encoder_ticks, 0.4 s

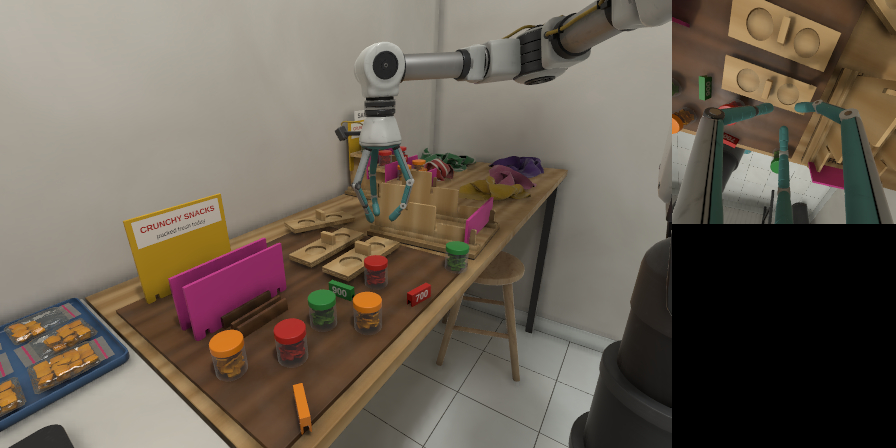R joints 69 51 -76 103 -103 89 -29, 475 -183 108, 0 2 -100, -19 -98 -2, 38, tips 0 -25 199, 22 13 199, -22 12 200. Torso joints 412. Base. Camera 73 414 370, 62 -70 -36, -76 -65 -6
2830,2628,1186,3222,871,3064,1723,38,0,-25,199,22,13,199,-22,12,200,412,0,0,2048

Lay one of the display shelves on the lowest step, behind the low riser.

2825,2561,1165,3169,848,3048,1615,38,0,-25,199,22,13,199,-22,13,200,412,0,0,2048
